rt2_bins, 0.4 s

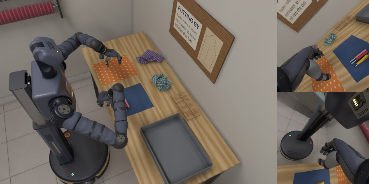R 309 -57 175, 5 11 -99, -93 36 -1, 19, tips 15 30 124, 21 64 125, 4 64 125, -12 64 122, -28 67 109. L 443 208 275, 0 0 -100, -100 0 0, 70, tips 15 -4 125, 21 -89 125, 4 -89 125, -12 -90 122, -28 -92 108. Base. Camera 255 -921 1414, 19 58 -79, 95 -31 1

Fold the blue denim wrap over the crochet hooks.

0 128 128 128 128 128 128 204 128 128 128 128 128 128 128 128 128 128 128 128 128 128 128 128 128 129 128 128 128 70 128 128 128 128 128 128 128 128 128 128 128 128 128 128 128 128 128 145
